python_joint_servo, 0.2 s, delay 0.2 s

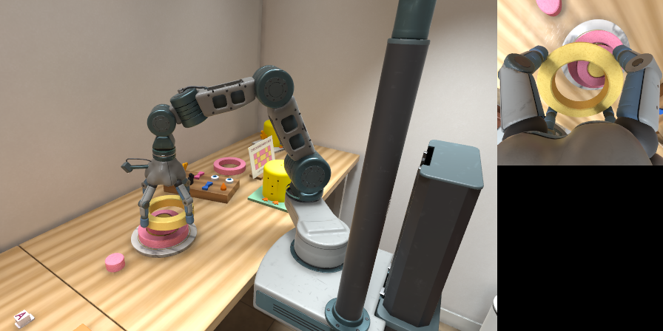R joints 49 -90 19 95 0 64 130, 472 144 128, 3 3 -100, 3 -100 -3, 146, tips 0 -81 158, 83 0 158, 0 84 158, -84 0 158. Torso joints 584. Base. Camera -122 658 609, 48 -77 -41, -84 -54 3
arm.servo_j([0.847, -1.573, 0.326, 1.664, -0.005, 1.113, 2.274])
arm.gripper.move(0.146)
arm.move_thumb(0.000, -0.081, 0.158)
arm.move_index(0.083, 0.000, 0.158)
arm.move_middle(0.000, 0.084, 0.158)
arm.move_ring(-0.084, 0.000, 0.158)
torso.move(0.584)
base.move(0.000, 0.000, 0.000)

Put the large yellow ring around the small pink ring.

arm.servo_j([0.888, -1.531, 0.445, 1.557, 0.012, 1.094, 2.268])
arm.gripper.move(0.131)
arm.move_thumb(0.000, -0.080, 0.158)
arm.move_index(0.080, 0.000, 0.158)
arm.move_middle(0.000, 0.081, 0.158)
arm.move_ring(-0.083, 0.000, 0.158)
